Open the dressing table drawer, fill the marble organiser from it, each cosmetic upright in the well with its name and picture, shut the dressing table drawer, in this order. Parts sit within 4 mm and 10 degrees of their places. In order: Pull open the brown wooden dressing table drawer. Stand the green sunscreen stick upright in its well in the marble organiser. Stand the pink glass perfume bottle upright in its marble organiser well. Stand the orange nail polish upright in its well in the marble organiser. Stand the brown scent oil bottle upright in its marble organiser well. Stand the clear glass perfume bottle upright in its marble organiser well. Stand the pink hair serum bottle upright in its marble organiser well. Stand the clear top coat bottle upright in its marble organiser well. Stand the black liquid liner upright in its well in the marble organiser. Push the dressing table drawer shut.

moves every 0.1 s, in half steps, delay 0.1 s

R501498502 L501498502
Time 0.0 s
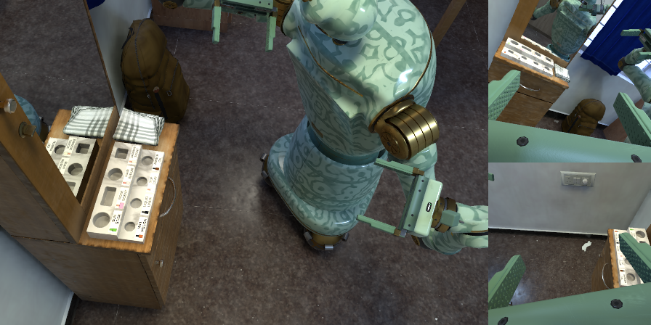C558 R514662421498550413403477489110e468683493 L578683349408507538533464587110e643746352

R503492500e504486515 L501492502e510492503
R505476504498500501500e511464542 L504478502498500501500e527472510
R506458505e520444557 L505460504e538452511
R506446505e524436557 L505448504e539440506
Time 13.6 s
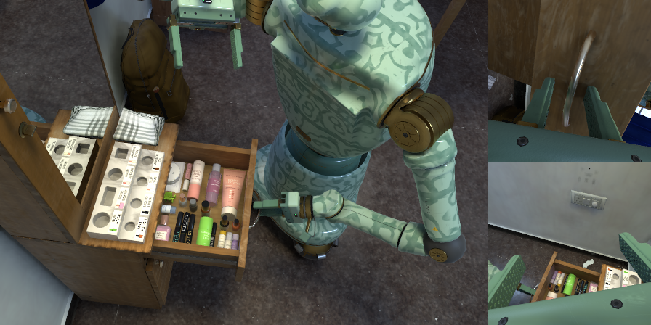C558 R495649391516549414409473468110e450668480 L531775378406534510466406504036e637726336

R466514488496492508500 L550476493
R484506495 L557450480502502496500
R494502499 L545430467502504493500e534422448
L507422452503504490500e506424438
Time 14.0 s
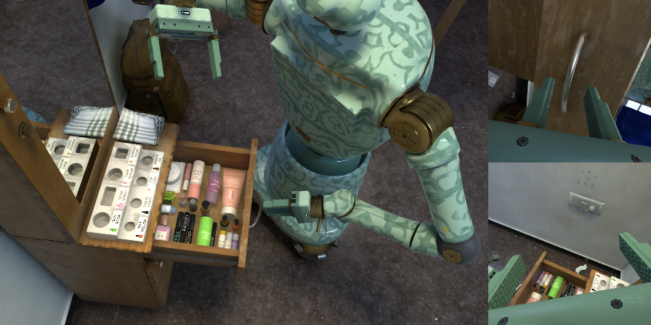C558 R488652388519547414413467463110e450674484 L540770377407535510465406504036e644719333

L468424444503504488500
L442428441504506485500
L433434443505506484500
L428436444505506484500
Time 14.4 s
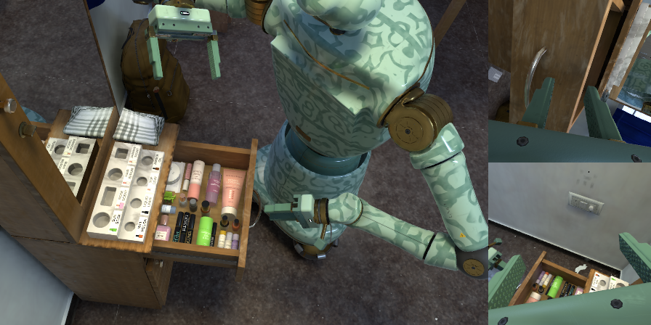C558 R487652388519547414413467463110e450674484 L536755366411543514457410503036e641705320

L428438444505506484500
L428436444505506484500
L428436444505504484500
L428436444504504485500
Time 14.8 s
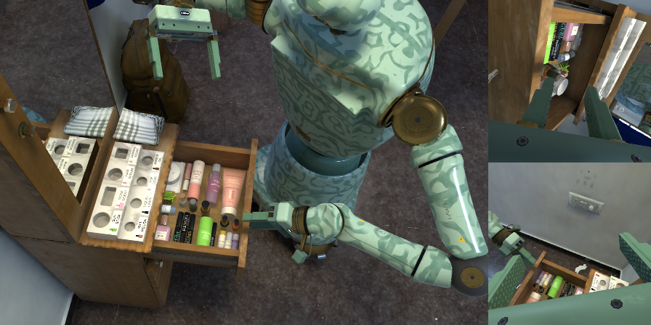C558 R487652388519547414413467463110e450674484 L521742354418553520446416503036e627693309

L430436445504506485540
L428434444505506484540
L430434442504506482540
L430434442502504483533
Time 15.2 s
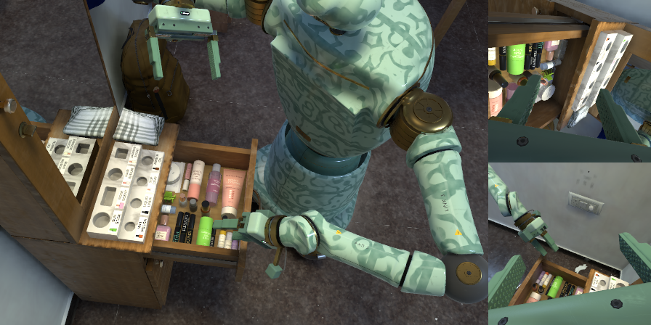C558 R487652388519547414413467463110e450674484 L506730343425561525437422503076e612675302

L430432442504504485500
L431434444505506484500
L432436446505506484500
L431438447505506484500
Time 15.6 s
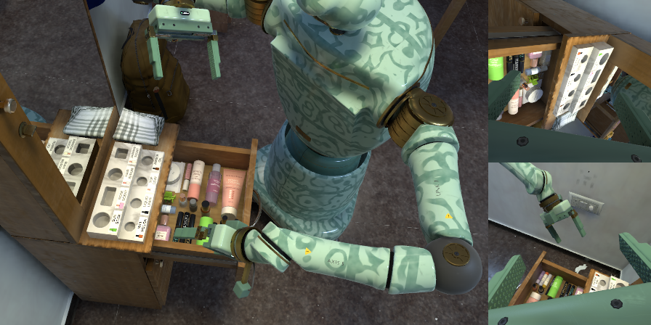C558 R487652388519547414413467463110e450674484 L492717330434569529428430504109e598662303

L431436447505506484500
L432436446504504485500
L436440448504504485500
L449452458503502488500e409500542
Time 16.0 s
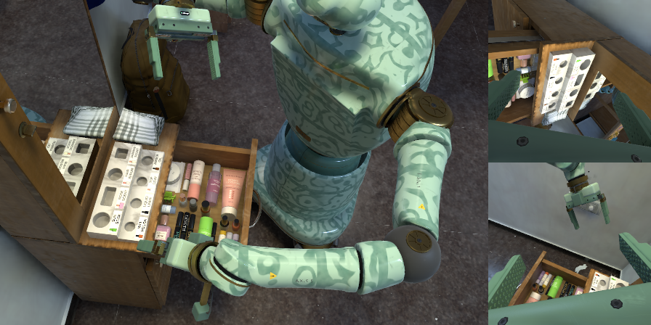C558 R487652388519547414413467463110e450674484 L477704319445576535421439505109e580659307

L466468471501502492500e430508537
L484486482
hold
L500498500500498500500
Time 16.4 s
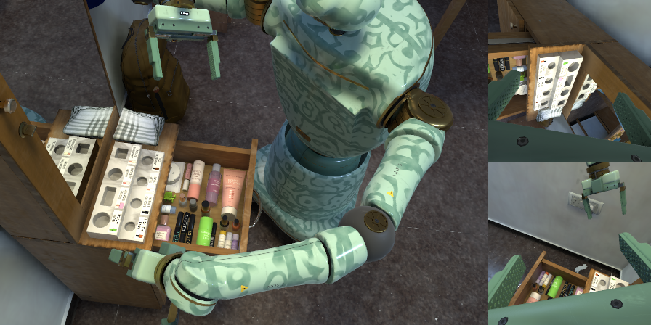C558 R487652388519547414413467463110e450674484 L469697312450578538417444507109e565660315

hold
hold
L502500499
hold
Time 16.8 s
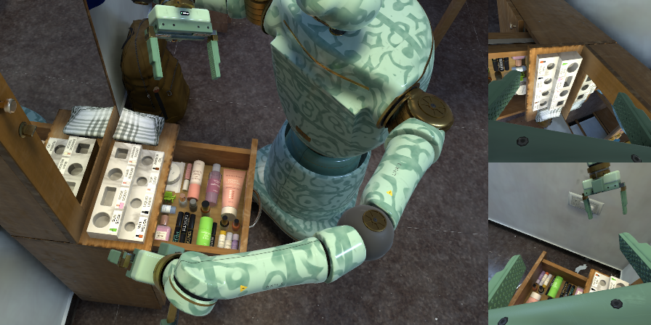C558 R487652388519547414413467463110e450674484 L469697312450578537417445506109e565660315

R503498500
hold
L501498502
hold
R501498502
hold
R503498500
R507502500499498496500
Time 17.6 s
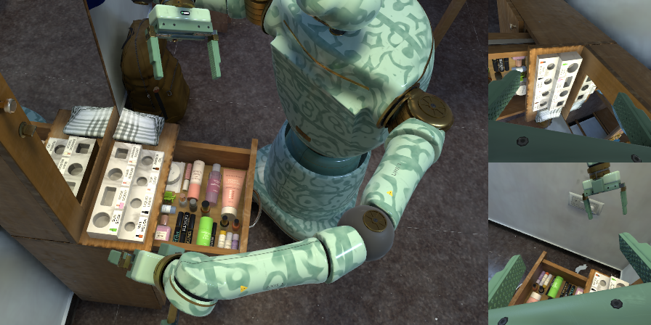C558 R488652388519547414413467463110e450673484 L469697312450578537417445506109e565660315

R518506497502494489500e500506497
R528510494503490480500e499508496
R540512493506486471500e500510493
R548512491507482460500e500516490
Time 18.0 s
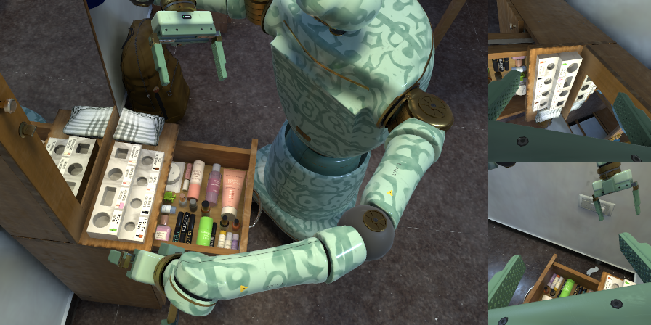C558 R492654387528546415412476458110e450675483 L469697312450578537417445506109e565660315

R556510491509480451500e500518490
R560506493512480442500e502522489
R558500492514482432500e502526489
R557490490517484422500e503528488
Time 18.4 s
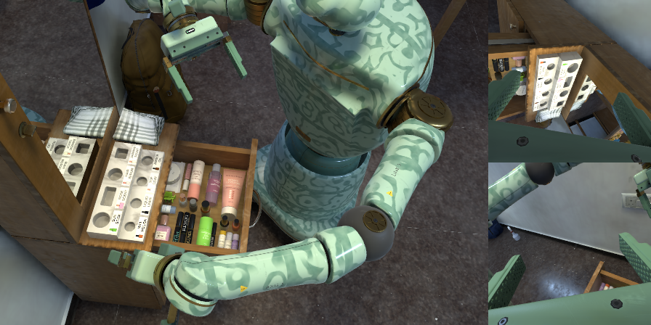C558 R503656385555536424417513446110e450678481 L469697312450578537417445506109e565660315

R546484485520486413500e505532486
R532476479524488405500e505534486
R513476470529492399500e508538487
R493480460537498395500e509540486
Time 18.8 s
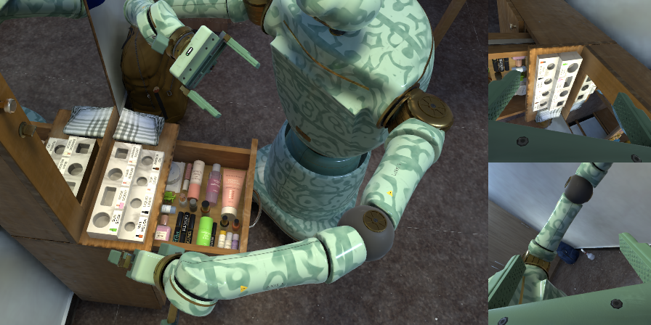C558 R511652382575504434449567446110e451684478 L469697312450578537417445506109e565660315

R474492447543502391500e510540487
R454512435549508389500e512542489
R440540425556512391500e513542490
R432572421563514394500e514542492
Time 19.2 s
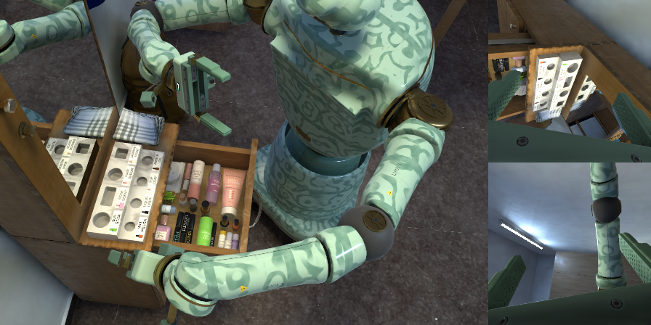C558 R504652369562471427516596475110e453692475 L469697312450578537417445506109e565660315

R433604423565516397500e516540491
R440634430569518402500
R456660441575518410500
R473676457575518417500
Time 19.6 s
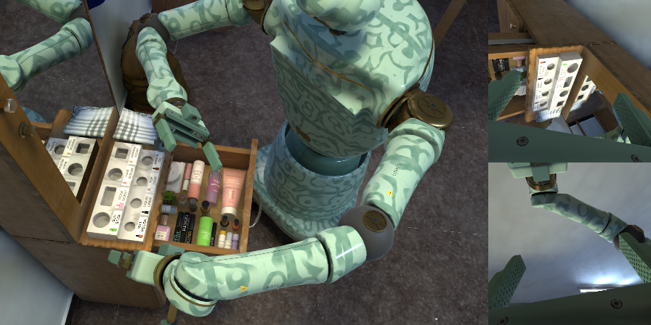C558 R491676354532477408577563511110e456701473 L469697312450578537417445506109e565660315

R491680477574516425500
R506678495570514433500
R521668512566512441500e516528498
R532652523562510449500e519530499
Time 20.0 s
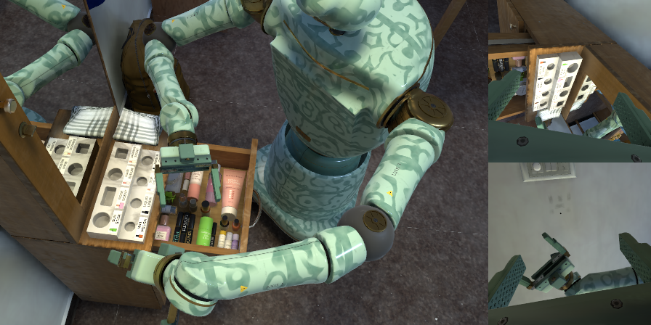C558 R490713349519514403598506520110e460707473 L469697312450578537417445506109e565660315

R537632530556508458500
R537608533548506467500
R534586532538504474500
R527560527529502481500
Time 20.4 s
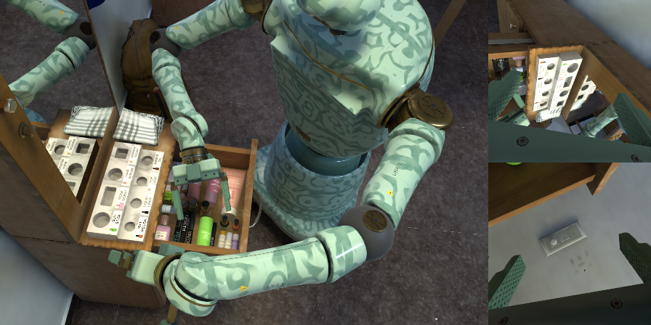C558 R497739355522543413595471510110e463713472 L469697312450578537417445506109e565660315

R519536519519502489500e506508501
R510518510e506508501
R505504504503500498500e503504500
hold
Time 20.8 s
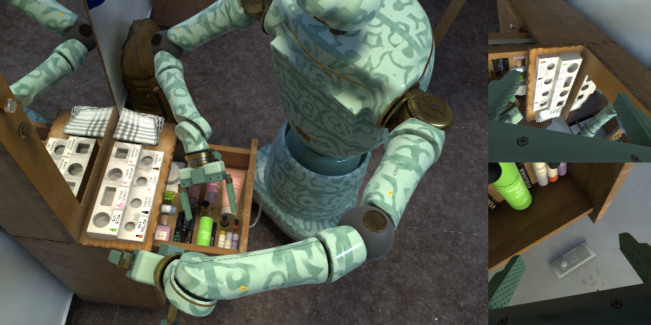C558 R500746359525551418593463505110e464714473 L469697312450578537417445506109e565660315

R500498500
hold
R497506502504500502460
R490516507511498502460
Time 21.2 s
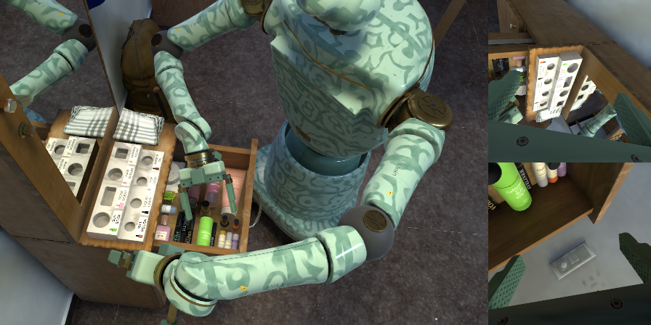C558 R500746359525551418593463505108e464714472 L469697312450578537417445506109e565660315

R485530514520498500460
R479542518529498499476
R477548522534498499500
R477548522536498501500
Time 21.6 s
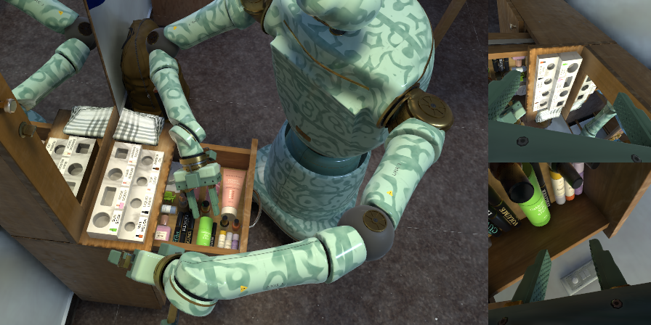C558 R497754361526564428593462500046e461710470 L469697312450578537417445506109e565660315

R478552521534498502500
R480554517534498502500
R487552510528500501500
R496544498517500500500
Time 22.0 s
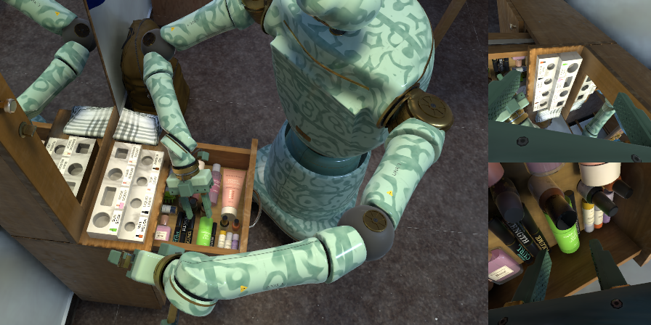C558 R492765365527580446593464493046e459706465 L469697312450578537417445506109e565660315

R502532493
R504514495503500500500
hold
R501498502
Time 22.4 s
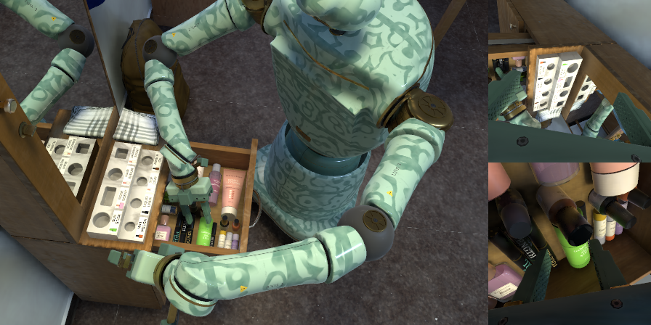C558 R492770364527582450593464490046e461708460 L469697312450578537417445506109e565660315

hold
R504504492
R511512477
R515520469
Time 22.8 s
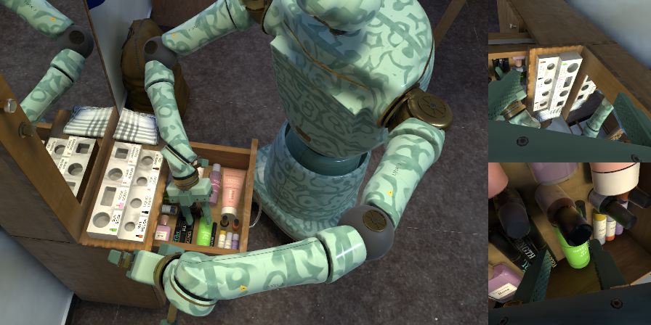C558 R493771363527582450593464490046e461708459 L469697312450578537417445506109e565660315

R513524473498498501500
R511524477
R510524483
R507518490
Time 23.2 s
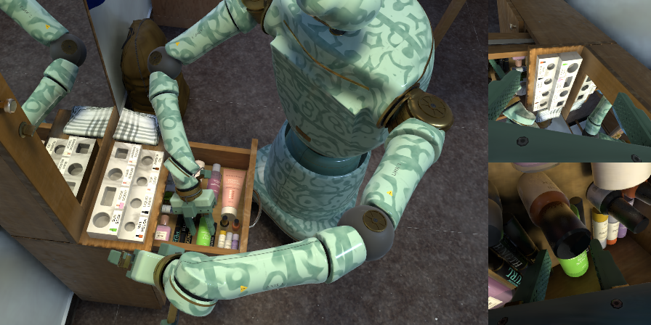C558 R495776357527582450593464491046e464711453 L469697312450578537417445506109e565660315

R504510495
hold
hold
hold
R500498503500500500485
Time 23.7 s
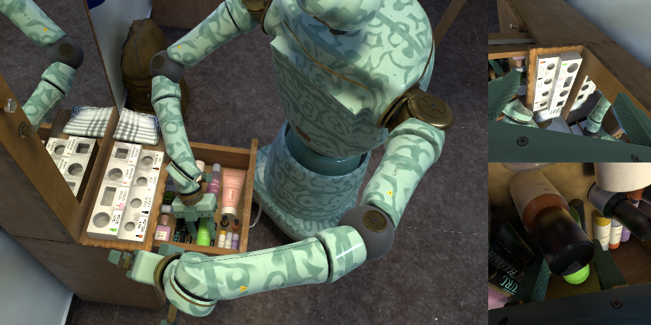C558 R496779356527582450593464491046e466713452 L469697312450578537417445506109e565660315

hold
R500498500
hold
hold
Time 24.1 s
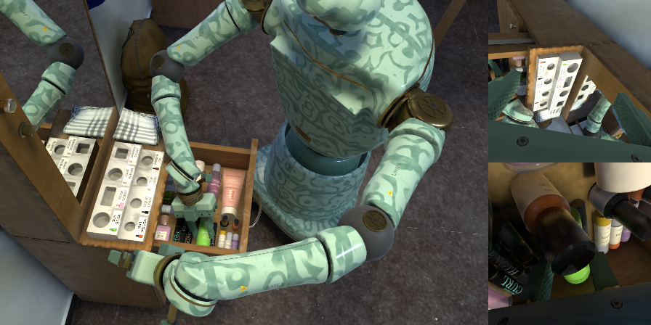C558 R496779356527582450593464491037e466713452 L469697312450578537417445506109e565660315

hold
hold
hold
R501468502
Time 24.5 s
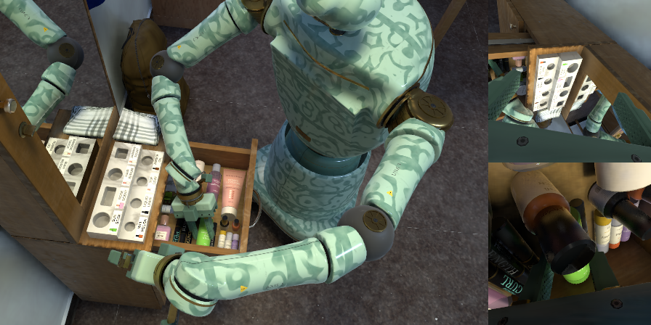C558 R496779356527582450593464491037e466713452 L469697312450578537417445506109e565660315

R501438502
R500414500
R500408500
R497406500502498503500e471444494
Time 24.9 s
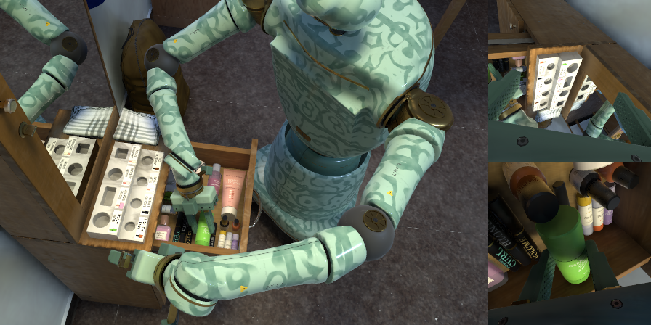C558 R496766356527582450593465491037e463708452 L469697312450578537417445506109e565660315

R493412500505492506500
R483434500508484514500
R474458502513478520500
R468474501515474526500
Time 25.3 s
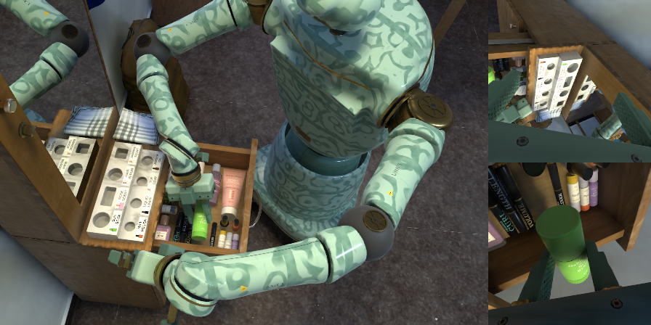C558 R493750357524586455596472497037e458697450 L469697312450578537417445506109e565660315

R467480499515472526500
R467482499515472526500
R468482501515472526500
R468480501515474526500
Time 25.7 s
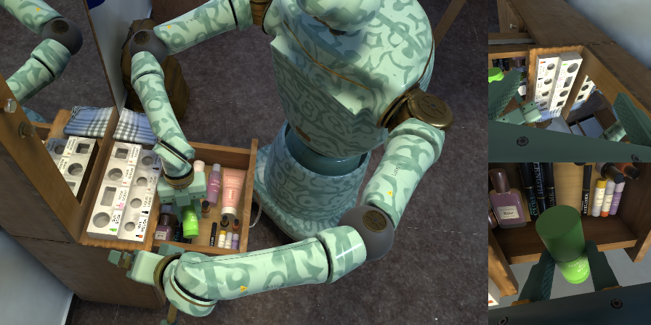C558 R486746357515594469598489515037e457689444 L469697312450578537417445506109e565660315

R467478502515474526500
R466480501515474526500
R467480499515472526500
R467480499515472526500
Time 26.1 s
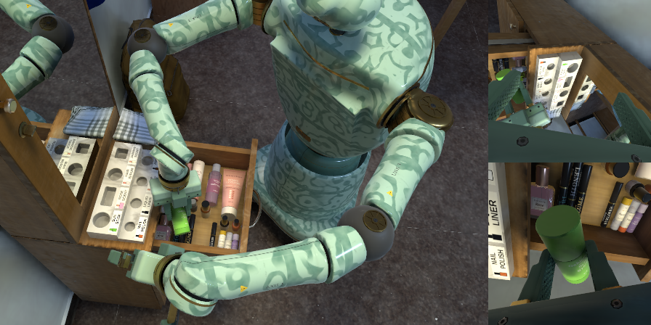C558 R479743357502598480594505533037e458682437 L469697312450578537417445506109e565660315

R466478501515474526500
R466476501512474526500
R466478501512474526500
R466478498515472526500
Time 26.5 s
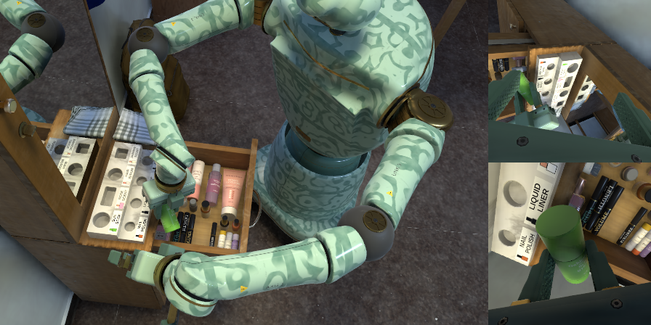C558 R472738357486598488583518552037e460676432 L469697312450578537417445506109e565660315

R466478498515474526500
R466478498515474526500
R466476498515474526500
R466474498515472526500
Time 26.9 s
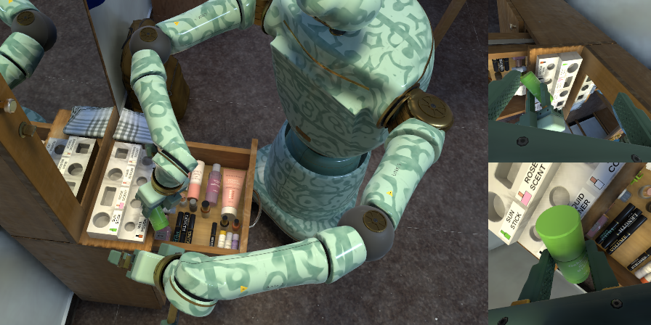C558 R465734356470595494567526570037e462672429 L469697312450578537417445506109e565660315

R466476498513472528500
R466476498512474526500
R468476497513474525500
R468478497515474526500
